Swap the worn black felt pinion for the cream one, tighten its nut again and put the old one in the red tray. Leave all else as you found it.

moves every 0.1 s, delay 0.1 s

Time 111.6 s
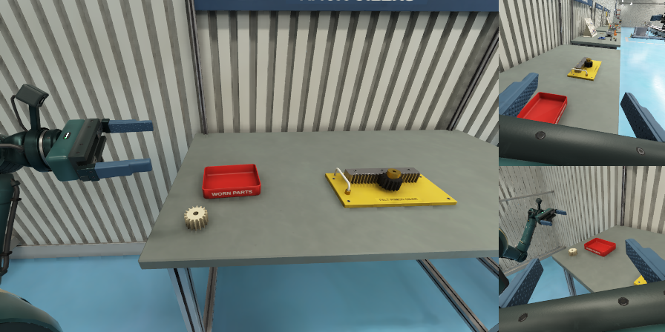C531 R580518290419507558557489581110e616585234 L457536337595507532530520407110e398594275

hold
B500499500
B501497501
B502495503
B502492504
B503488505
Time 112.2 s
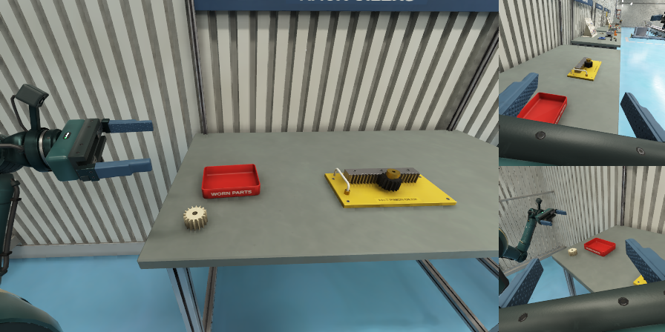C531 R580518290419507558557489581110e616585234 L457536337595507532530520407110e398594275

B504485506
B505483507
B505481508
B506478510
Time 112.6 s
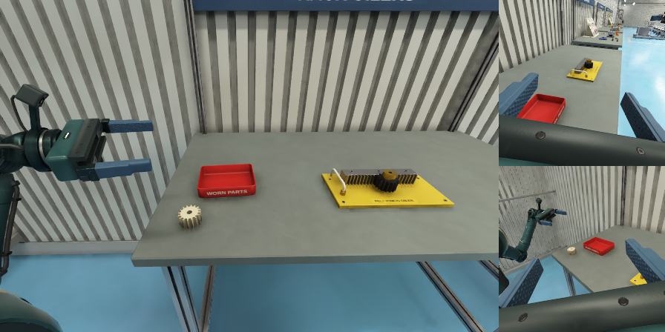C531 R580518290419507558557489581110e617585234 L456536337595507532530520407110e399594275

B507475511
B507473512
B508471513
B508469514
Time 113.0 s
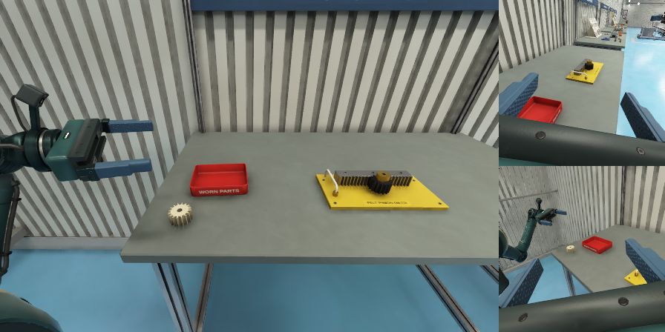C531 R580518290419507558557489581110e618585234 L457536337595507532530520407110e399594274

B509467514
B510465515
B511464516
B511463516
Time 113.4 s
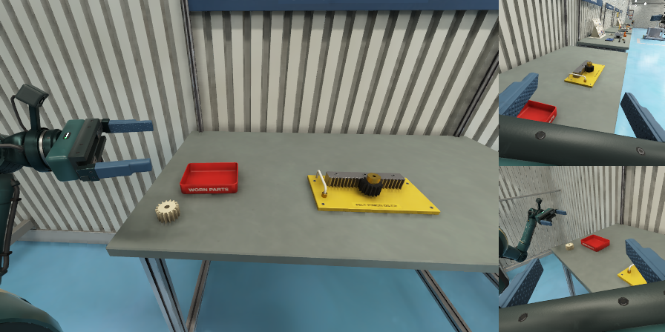C531 R580518290419507558557489581110e616585234 L457536337595507532530520407110e398594275

B510462516
B510461517
B511460518
B512459518
